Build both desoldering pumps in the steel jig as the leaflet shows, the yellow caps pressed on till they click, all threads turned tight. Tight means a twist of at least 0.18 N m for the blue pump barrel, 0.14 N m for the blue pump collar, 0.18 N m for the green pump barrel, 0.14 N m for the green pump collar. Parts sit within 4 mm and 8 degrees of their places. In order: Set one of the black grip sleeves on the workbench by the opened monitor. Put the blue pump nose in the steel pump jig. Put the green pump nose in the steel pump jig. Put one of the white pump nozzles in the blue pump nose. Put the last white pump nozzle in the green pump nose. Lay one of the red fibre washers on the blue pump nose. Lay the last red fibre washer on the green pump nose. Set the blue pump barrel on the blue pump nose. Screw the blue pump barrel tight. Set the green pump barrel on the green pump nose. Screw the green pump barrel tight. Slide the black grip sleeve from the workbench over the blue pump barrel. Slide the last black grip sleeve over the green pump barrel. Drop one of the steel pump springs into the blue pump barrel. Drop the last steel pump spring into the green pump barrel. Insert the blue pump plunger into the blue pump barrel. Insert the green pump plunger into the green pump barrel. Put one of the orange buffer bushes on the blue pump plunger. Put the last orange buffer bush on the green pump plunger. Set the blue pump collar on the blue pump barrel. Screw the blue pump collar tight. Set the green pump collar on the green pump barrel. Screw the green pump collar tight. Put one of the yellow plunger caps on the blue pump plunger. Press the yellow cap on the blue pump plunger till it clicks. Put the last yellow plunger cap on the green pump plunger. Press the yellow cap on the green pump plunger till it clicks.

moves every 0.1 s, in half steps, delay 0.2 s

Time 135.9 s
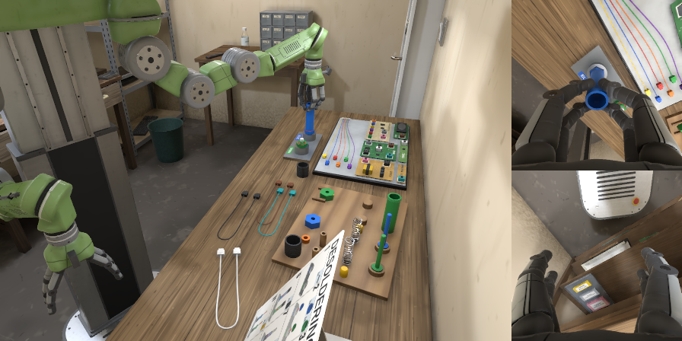C531 R396658389500600500578500562126t518426647i518574647m482574647r482426647e333616427 L550620566500600500552501415003t519509645i518490645m482491645r482510645e486568523

Lt499499499i500505497m500504497r500495497
Lt499511501i500492500m500490500r500509500
Lt499518501i500482501m500481501r500518501
Lt499519501i500481501m500480502r500519501
Li500485501r500514501
Lt500504500i500494500m500494500r500506500
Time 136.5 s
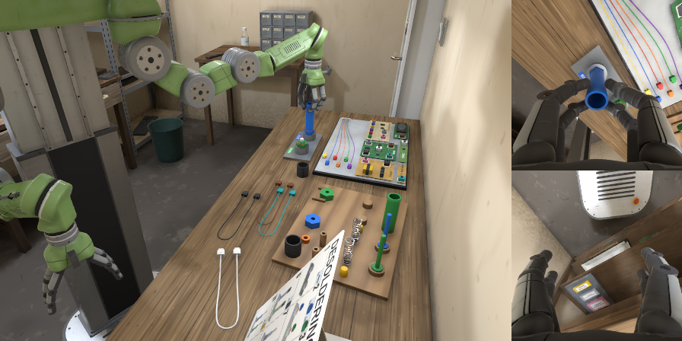C531 R396658388500600500578500562126t518426647i518574647m482574647r482426647e333616427 L550620566500600500552501415034t518526646i518476646m482476646r482524646e486568523

Li500499500m500499500
hold
Lt500499500
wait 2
L497496499499466498500t500495500i500505500m500505500r500495500
L497494499500432500500t500490500i500510500m500510500r500490500
L497496499500408500500t500496499i500506499m500506499r500494499
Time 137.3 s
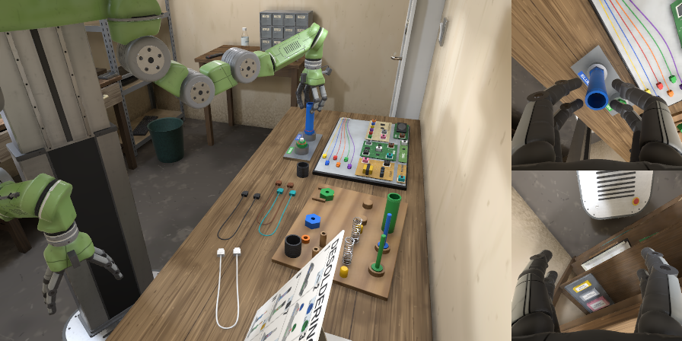C531 R396658388500600500578500562126t518426647i518574647m482574647r482426647e333616427 L550620566500600500555500416043t518529646i518470646m482471646r482530646e486569523

L499498498500396500500t500499500i500501500m500501500r500500501
L497498499500388500500t500498500i500503500m500503500r500497500
L497496499502388499500t500495499i500506499m500506499r500494499
L497498499500388500500t500489497i500516495m500516495r500484495
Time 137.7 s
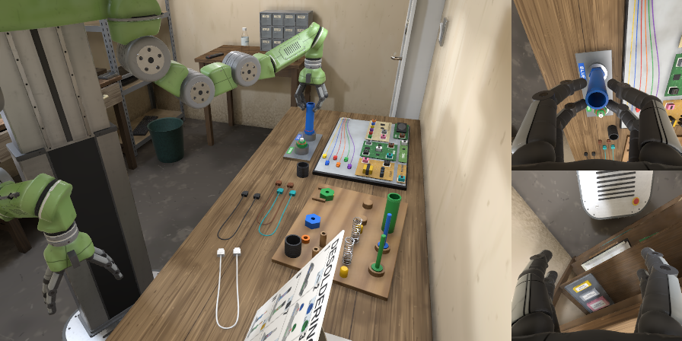C531 R396658388500600500578500562126t518426647i518574647m482574647r482426647e333616427 L550620566500600500596500472030t518523646i518477646m482477646r482524646e487572524

L497498499500388500500t500499501i500501501m500501501r500498501
L497498499500388500500t500497500i500505499m500505499r500495499
L499498498500388500500t500504502i500493503m500493503r500506503
L497498499500386500500i500496501r500504501
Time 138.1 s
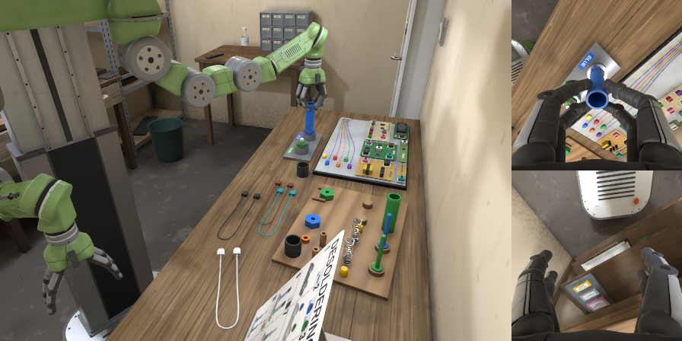C531 R396658388500600500578500562126t518426647i518574647m482574647r482426647e333616427 L550619566500600500585500553016t518517645i518485645m482486645r482515645e488576524

L497498499500388500500
L497498499500388500500
L497498499500388500500
L497498499500388500500
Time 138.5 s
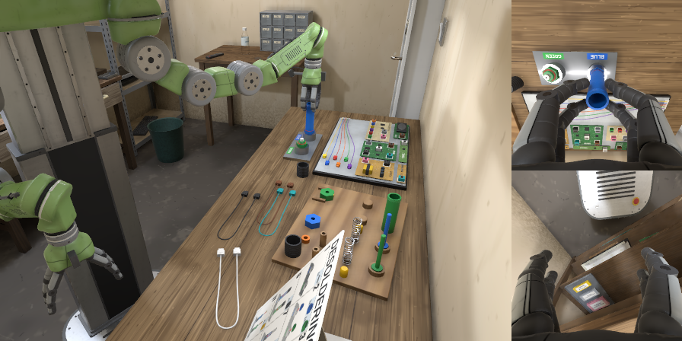C531 R396658388500600500578500562126t518426647i518574647m482574647r482426647e333616427 L550620566500600500518500598022t518519647i518481646m482481647r482519646e489579525

L497496499500388500500
L497498499500386500500
L497498499500386500500
L496498497500388500500
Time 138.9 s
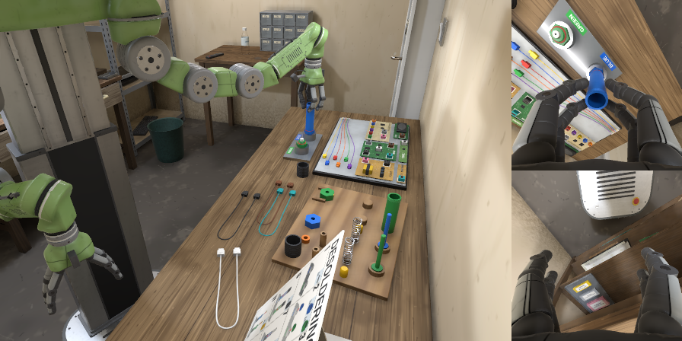C531 R396658388500600500578500562126t518426647i518574647m482574647r482426647e333616427 L550620566500600500438500579022t518519647i518481646m482480647r482519646e489582525

L497498499499388498500
L497498499499388498500
L497498499500388500500
L497498499500388500500
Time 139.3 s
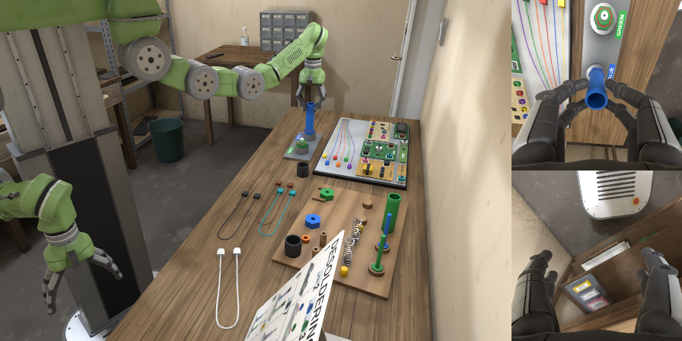C531 R396658388500600500578500562126t518426647i518574647m482574647r482426647e333616427 L550620566500600500400500506023t518519647i518481646m482480647r482519646e490583526

L496498497500388500500
L496496497500386500500
L497498499500390500500
L497498499500402500500
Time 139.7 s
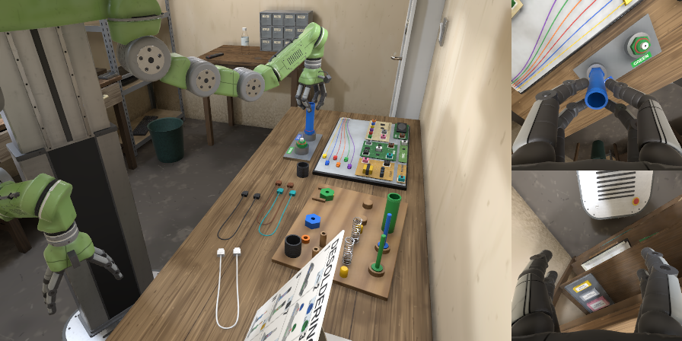C531 R396658388500600500578500562126t518426647i518574647m482574647r482426647e333616427 L550620566500600500429500430023t518519647i518481646m482480647r482519646e490584526

L497498499500420500500
L496498497500452500500
hold
hold
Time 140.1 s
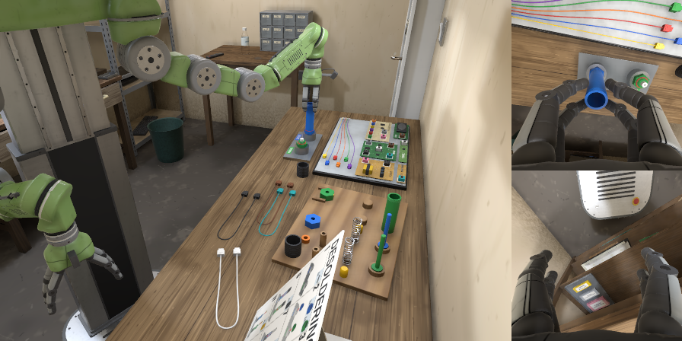C531 R396658389500600500578500562126t518426647i518574647m482574647r482426647e333616427 L550620566500600500487500401023t518519647i518481646m482480647r482519646e490584526

L497496499
Lt500497500i500502500m500503500r500498500
Lt500495500i500504500m500505500r500495500
Lt500495500m500505500
Lt500495500i500504500m500505500r500495500
